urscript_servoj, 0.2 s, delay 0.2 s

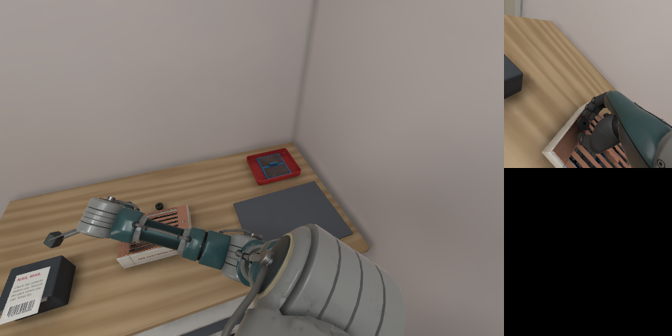R joints 23 22 -17 97 -1 -88 48, 584 -241 84, -1 -1 -100, 83 -56 -1, 31, tips 15 24 124, 24 69 125, 6 70 125, -10 42 57, -22 42 52. Torso joints 747. Base. Head -64 44. Camera 88 -78 693, 31 -65 -69, -90 -43 0
servoj([0.3930, 0.3773, -0.2977, 1.6847, -0.0228, -1.5366, 0.8387])
rq_move(173)
set_thumb([0.015, 0.024, 0.124])
set_index([0.024, 0.069, 0.125])
set_middle([0.006, 0.070, 0.125])
set_ring([-0.010, 0.042, 0.057])
set_little([-0.022, 0.042, 0.052])
set_torso([0.747])
set_base([0.000, 0.000, 0.0000])
set_head([-1.1248, 0.7637])

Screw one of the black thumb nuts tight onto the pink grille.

servoj([0.4042, 0.6374, -0.3205, 1.6182, 0.7337, -1.1752, -0.0262])
rq_move(162)
set_thumb([0.014, 0.022, 0.124])
set_index([0.024, 0.072, 0.125])
set_middle([0.006, 0.071, 0.125])
set_ring([-0.010, 0.041, 0.064])
set_little([-0.021, 0.038, 0.057])
set_base([0.000, 0.000, 0.0005])
